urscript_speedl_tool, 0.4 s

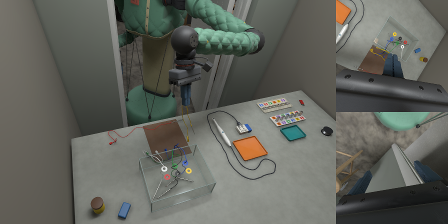R -343 1004 1344, 4 99 -16, 97 -8 -22, 110. L 97 530 558, 11 91 -39, -76 -17 -62, 1. Camera 1678, 5 72 69, 100 -6 0

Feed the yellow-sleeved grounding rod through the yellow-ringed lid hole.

speedl(in_tool([0.000, 0.000, 0.000, 0.00, 0.00, 0.00]), a=5) # right
rq_move(0) # right
speedl(in_tool([0.163, 0.079, 0.078, -0.22, -0.04, 0.33]), a=5) # left
rq_move(248) # left
